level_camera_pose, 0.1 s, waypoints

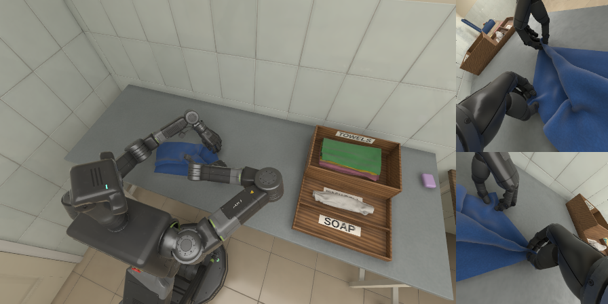R -118 974 491, 1 100 1, 74 -2 67, 3, tips 14 40 123, 21 58 125, 4 58 125, -13 54 122, -28 55 109. L -164 994 651, 2 100 -1, -80 2 59, 15, tips 16 -35 122, 21 -64 124, 4 -67 124, -12 -64 122, -27 -65 109. Base. Camera 1010, -6 84 54, 100 7 0
R471743373501600501574498567003t500500500i500500500m500500500r500500500l500500500 L459749413502600499420502559015t500500500i500500500m500500500r500500500l500500500 B500500500

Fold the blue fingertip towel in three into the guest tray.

R471744373501600501574499567000t503513495i500492497m500495498r500499499l500501500 L458749412501600499419501559006t500493498i500505499m500504500r500502500l500501500 B500499500
